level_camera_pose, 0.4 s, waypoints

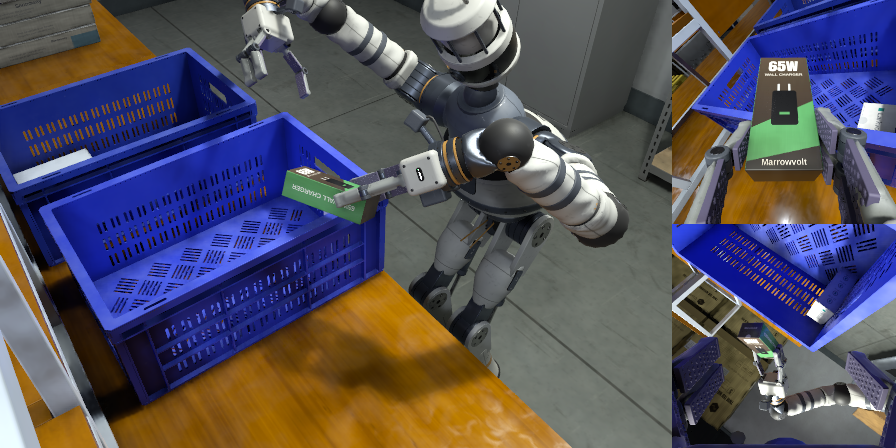R -114 530 967, 22 54 -81, 60 58 55, 112. L 10 568 705, -86 48 18, 41 44 80, 57. Camera 1763, -2 66 75, 100 3 0
R471633492522554419560558555112 L502642426414548518541544580057

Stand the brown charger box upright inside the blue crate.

R473636479527555421558556559086 L495643447418548530555555563051
